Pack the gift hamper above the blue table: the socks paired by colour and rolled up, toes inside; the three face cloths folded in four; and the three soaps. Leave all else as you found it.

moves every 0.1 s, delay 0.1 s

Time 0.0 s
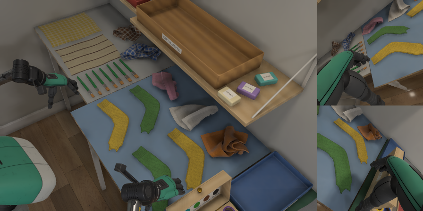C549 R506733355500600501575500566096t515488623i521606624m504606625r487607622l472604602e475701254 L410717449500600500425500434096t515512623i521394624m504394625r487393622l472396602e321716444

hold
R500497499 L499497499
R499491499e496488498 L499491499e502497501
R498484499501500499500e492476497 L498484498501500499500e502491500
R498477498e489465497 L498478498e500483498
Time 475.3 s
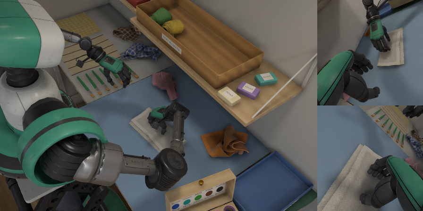C549 R503765449500600500435500576052t515514624i521580625m504580625r487580621l473583609e508690354 L459733486516599495407517532046t515484624i521423625m503422625r488422622l472420610e354655496

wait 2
R500500500
R500502500
R500503500
R500503500
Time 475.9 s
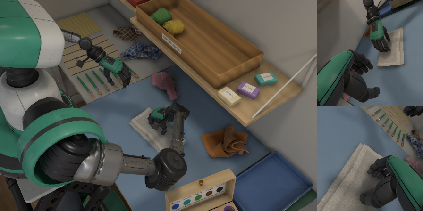C549 R503766449500600500435500576052t515514624i521580625m504580625r487580621l473583609e508691355 L459733486516599495407517532046t515484624i521423625m503422625r488422622l472420610e354655496

R500503500
R500503500
R500503500t500503500i500499500r500496500l499495500
R500503500t500510499i500496500m500498500r500495500l499494500
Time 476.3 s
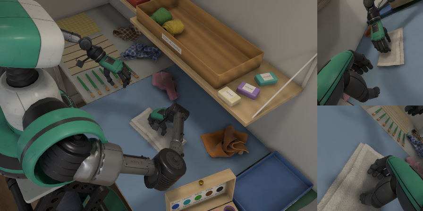C549 R503767449500600500435500576051t515514624i521580625m504580625r487580621l473582609e508691355 L459733486516599495407517532046t515484624i521423625m503422625r488422622l472420610e354655496

Rt501516498i500492500m500496500r500495500
Rt501517497i499491499m500495499r500497500l500497500
R500503499t501510499m500495500r500496500l500496500
Rt500502500m500496500r500495500l500495500
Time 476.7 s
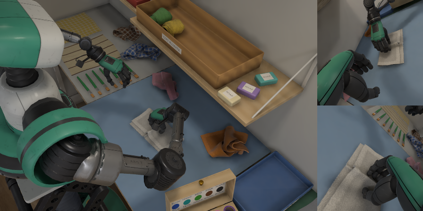C549 R503767449500600500435500576028t516530622i521572624m504575624r487574621l472575609e507691355 L459733486516599495407517532046t515484624i521423625m503422625r488422622l472420610e354655496

Rt500498501i500498500r500495500l500495500
Rt500497501m500498501r500496500l500496500
R501503499t500496501l500499500
Rt499493502i501501501m500500501r500502500l500503500
Rt499491501i501504501m500502500r500506500l500506500
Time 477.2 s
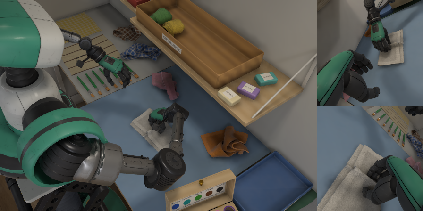C549 R502767449500600500435500576029t516528623i521571624m504573625r487569621l472571609e507692355 L459733486516599495407517532046t515484624i521423625m503422625r488422622l472420610e354655496

Rt499491501m500503501r500507500l500506500
R501504498t500491501i500505501l500504500
Rt500493501m500503501
R500503499t500494500i500505500
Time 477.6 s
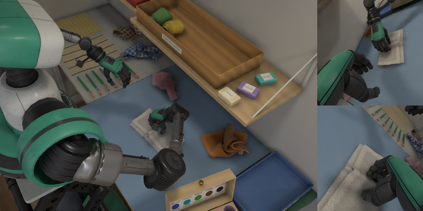C549 R503767449500600500435500576038t515520624i521573625m504574625r487576621l472577609e507691355 L459733486516599495407517532046t515484624i521423625m503422625r488422622l472420610e354655496

Rt500495500
Rt500503500i500498500m501500500r500495500l500495500
Rt501510499i500494500m500498500r500492500l500493500
Rt501517497i500491499m500496499
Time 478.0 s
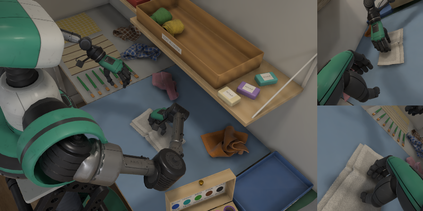C549 R503767449500600500435500576041t515519624i521574625m504574625r487573621l472575609e507691355 L459733486516599495407517532046t515484624i521423625m503422625r488422622l472420610e354655496

Rt501518496i500491498m500496499
Rt501513497i500492498m500496499r500498500l500498500
R501502499i500494499m500497500r500498500l500497500
Rt500505499i500495499m500497500r500497500l500497500
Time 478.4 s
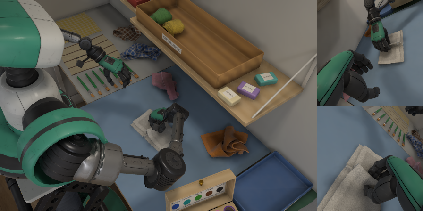C549 R503768449500600500435500576018t516536621i521566624m504570624r487568621l472570609e507692355 L459733486516599495407517532046t515484624i521423625m503422625r488422622l472420610e354655496

R501502499i500495499m500497500l500497500
R500503499m500497500r500497500l500497500
R500503499t500501500i500497500
Rt500498501i500498501m500499501r500498500l500498500
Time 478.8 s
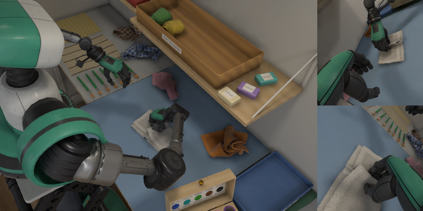C549 R503768449500600500435500576013t516538621i521563624m504567624r487565621l472567610e507692355 L459733486516599495407517532046t515484624i521423625m503422625r488422622l472420610e354655496

Rt500496502i500500501m500500501 L500500500
Rt500502500i500497499m500498500r500498500l500498500
Rt500505499i500496499m500497500
Rt501508498i499494499r500498500
Rt501508498m500497500l500499500
Rt501508498i500494499m500497500r500498500l500498500
Rt501508497i500493498m500496499
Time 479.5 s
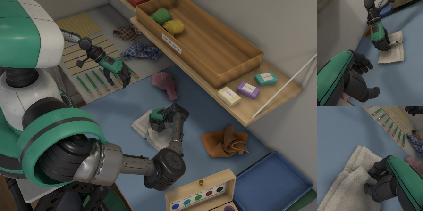C549 R503767449500600500435500576010t516538622i521561625m504564624r487560621l473562609e507692355 L459733486516599495407517532046t515484624i521423625m503422625r488422622l472420610e354655496

Rt501509497r500498500l500498500
Rm500496499
hold
Ri500493498r500499500
Rl500499500
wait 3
R501503498
hold
hold
Rt501509497
hold
R501501498
R501498498i499492498r500499500
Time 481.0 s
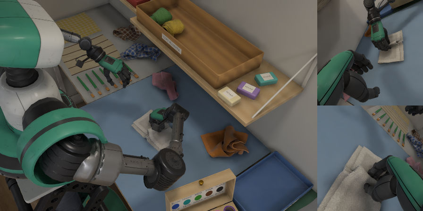C549 R503767449500600500435500576009t516539622i521561625m504563624r487559621l473560609e507691355 L459733486516599495407517532046t515484624i521423625m503422625r488422622l472420610e354655496

R501494499
R500490500t501510497m500496499
R500486500l500499500
R500485499r500499500
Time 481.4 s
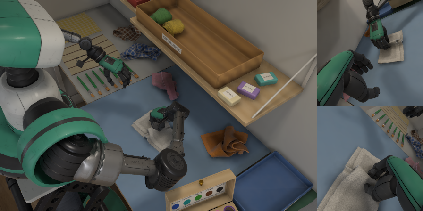C549 R503764449500600500435500576008t516538623i521560625m504562624r487558621l473560609e509690354 L459733486516599495407517532046t515484624i521423625m503422625r488422622l472420610e354655496

R499483499500502500500t501511496i500492497r500498500
R499482500500504500500m500496499l500499500
R499481499500505500500
R498481497500505500500
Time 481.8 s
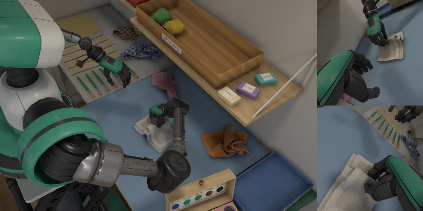C549 R503756448500600500439500579008t515539623i521560625m504562625r487557622l473558609e511688351 L459733486516599495407517532046t515484624i521423625m503422625r488422622l472420610e354655496

R496480496500505500500
R496479496500505500500i500492498
R495477495500505500500e507488489
R495476494499505500500
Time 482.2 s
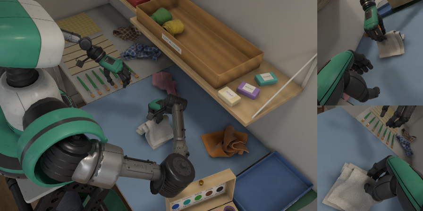C549 R501747447501600500445500583007t515538623i521560625m504561625r487557622l473558609e514684346 L459733486516599495407517532046t515484624i521423625m503422625r488422622l472420610e354655496

R494475494499506500500t502512496i499491497m501496499
R494475493500506500500
R493473493500505500500r500499500l500499500
R493472493500505500500m500495498
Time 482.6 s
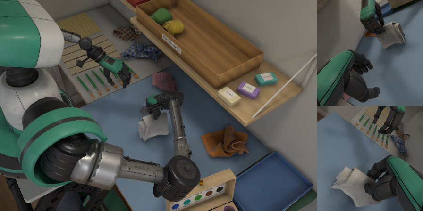C549 R499738444501600500451501587007t515538623i521559625m504561625r487556622l473558609e515681342 L459733486516599495407517532046t515484624i521423625m503422625r488422622l472420610e354655496

R494476494500504500500
R495483495500503501500
R497491497
R499497499
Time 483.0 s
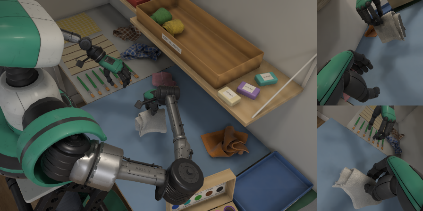C549 R497729442500600500456500590007t514538623i521559625m504561625r487556622l473557609e517678338 L459733486516599495407517532046t515484624i521423625m503422625r488422622l472420610e354655496

hold
hold
hold
hold
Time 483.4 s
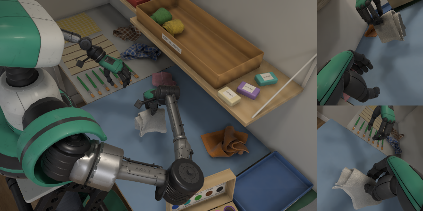C549 R497729442500600500456500590007t514538623i521559625m504561625r487556622l473557609e517677338 L459733486516599495407517532046t515484624i521423625m503422625r488422622l472420610e354655496

hold
hold
hold
hold
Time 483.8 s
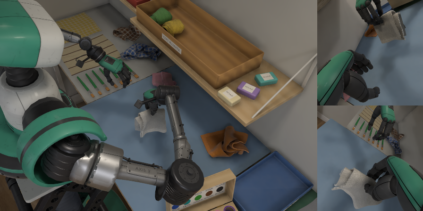C549 R497729442500600500456500590007t514538623i521559625m504561625r487556622l473557609e517677338 L459733486516599495407517532046t515484624i521423625m503422625r488422622l472420610e354655496

hold
hold
hold
hold
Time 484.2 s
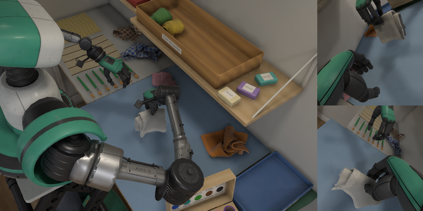C549 R496729442500600500456500590007t514538623i521559625m504561625r487556622l473557609e517677338 L459733486516599495407517532046t515484624i521423625m503422625r488422622l472420610e354655496

hold
hold
hold
hold
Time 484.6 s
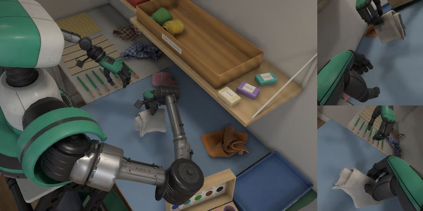C549 R497729442500600500456500590007t514538623i521559625m504561625r487556622l473557609e517677338 L459733486516599495407517532046t515484624i521423625m503422625r488422622l472420610e354655496

hold
hold
hold
hold
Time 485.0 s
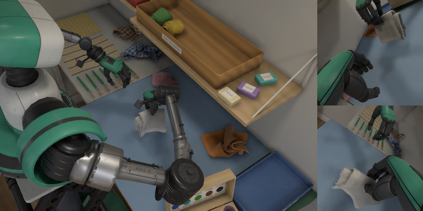C549 R497729442500600500456500590007t514538623i521559625m504561625r487556622l473557609e517677338 L459733486516599495407517532046t515484624i521423625m503422625r488422622l472420610e354655496

hold
hold
hold
hold
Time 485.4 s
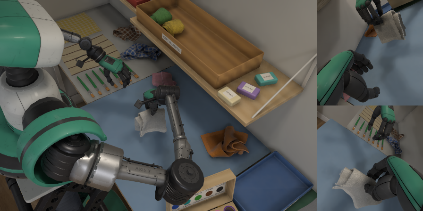C549 R497729442500600500456500590007t514538623i521559625m504561625r487556622l473557609e517677338 L459733486516599495407517532046t515484624i521423625m503422625r488422622l472420610e354655496

hold
hold
hold
hold
hold
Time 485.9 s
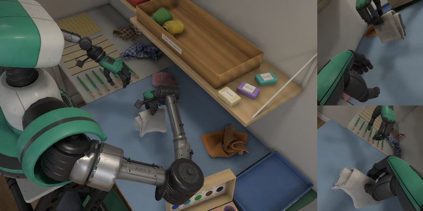C549 R497729442500600500456500590007t514538623i521559625m504561625r487556622l473557609e517677338 L459733486516599495407517532046t515484624i521423625m503422625r488422622l472420610e354655496

R500498500500501499500
R500493498501503500500
R501486495502507500500
R502477492504511501500
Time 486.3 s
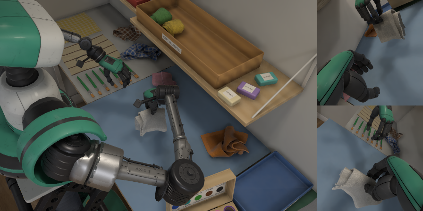C549 R497726441500600501460499592007t514538623i521559625m504561625r487556622l473557609e517676336 L459733486516599495407517532046t515484624i521423625m503422625r488422622l472420610e354655496

R502470490505514501500
R502466489505515501500
R502465489505516501500e502486479
R503465489505516501500
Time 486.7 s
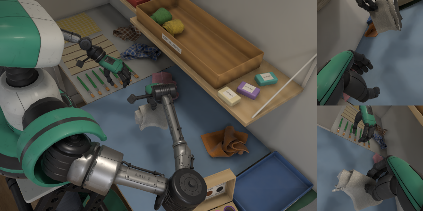C549 R498714438500600507478493597007t513538623i521559625m504561625r487556622l473557609e518674329 L459733486516599495407517532046t515484624i521423625m503422625r488422622l472420610e354655496

R504466490505515501500
R505464491506515501500
R505464490506516501500
R505464490506515500500
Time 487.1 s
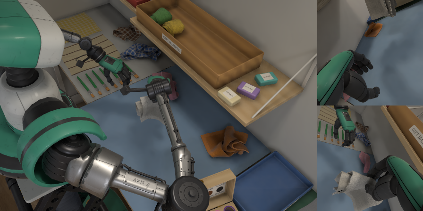C549 R500699434501599516500484599006t513539623i521559625m504561625r487556622l473557609e518668321 L459733486516599495407517532046t515484624i521423625m503422625r488422622l472420610e354655496

R506463491506515499500t504512496
R506462491507515498500
R506462491507515498500r500499500
R506461491507515497500
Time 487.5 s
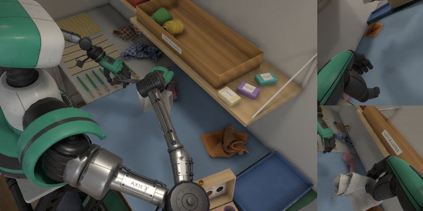C549 R503682430508596525524473593006t512539623i521558625m504561625r487556622l473557609e517663315 L459733486516599495407517532046t515484624i521423625m503422625r488422622l472420610e354655496

R506460491507514497500e502485497
R506460491507514497500t505512496
R506461491507515498500
R506461492507515497500
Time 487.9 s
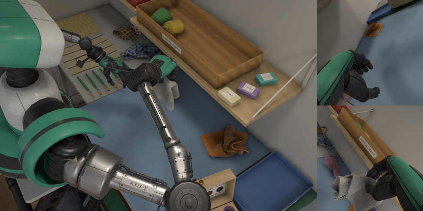C549 R506667426517593532540464584006t512539623i521558625m504561625r487556622l473557609e518658314 L459733486516599495407517532046t515484624i521423625m503422625r488422622l472420610e354655496

R506460492507514496500l500499500
R508457493507514495500
R510454495507513494500
R512452498507513493500i499492498e506479518
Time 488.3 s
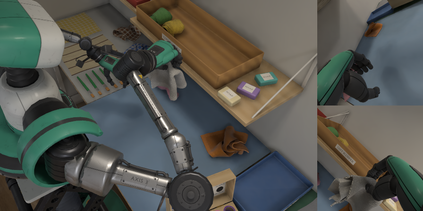C549 R510646423531587537554452568005t511539622i521558625m504561625r487556622l473556609e521651320 L459733486516599495407517532046t515484624i521423625m503422625r488422622l472420610e354655496

R515452500507513492500e505478519
R517455503507513492500t505512496e504479521
R518461504507513493500i500492497m500495498r501499500e503483521
R518472506507513493500t505512496e503488516
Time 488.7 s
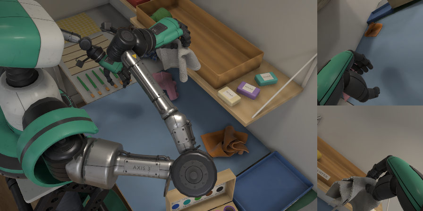C549 R516629424545581538560441554004t511540622i521557625m504561625r487555622l473556609e522644327 L459733486516599495407517532046t515484624i521423625m503422625r488422622l472420610e354655496

R520482508507511493500r500499500
R524493512506507493500
R528498515505502494500t505512496
R532501520504500494500
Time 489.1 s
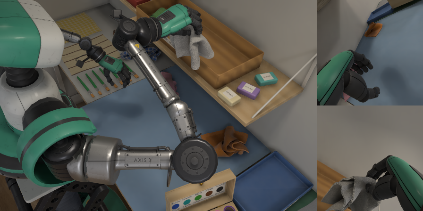C549 R528623429558572539559430540004t511540622i521557625m504560625r487555622l473556609e523642332 L459733486516599495407517532046t515484624i521423625m503422625r488422622l472420610e354655496

R536500523504500494500
R537500525503500495500e501505505
R536500525503499495500r500499500l500499500
R532500522504500495500
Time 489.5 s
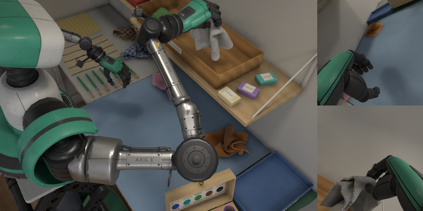C549 R543622439563565542554424537004t511540622i521557625m504560625r487554622l473556609e523645335 L459733486516599495407517532046t515484624i521423625m503422625r488422622l472420610e354655496

R529502519504500495500
R526503517
R524508516501499498500
R522512515501500498500
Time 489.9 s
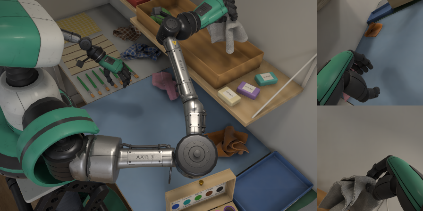C549 R555624447566561544550421535003t512541622i521557625m504560625r487554622l473555609e523648339 L459733486516599495407517532046t515484624i521423625m503422625r488422622l472420610e354655496

R521515514502500498500e500506506
R520519513
R519522512501500499500
R517526512501500499500m500495499
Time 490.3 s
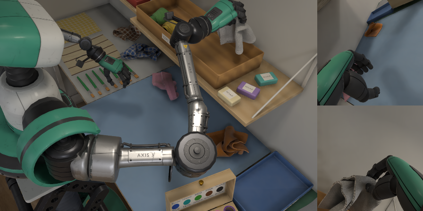C549 R562631452567559545549419534003t512541622i521557625m504560625r487554622l473555609e523650341 L459733486516599495407517532046t515484624i521423625m503422625r488422622l472420610e354655496

R515527511501500498500
R512522508t505512496
R508516505501500499500i499491497
R503509502m501495498
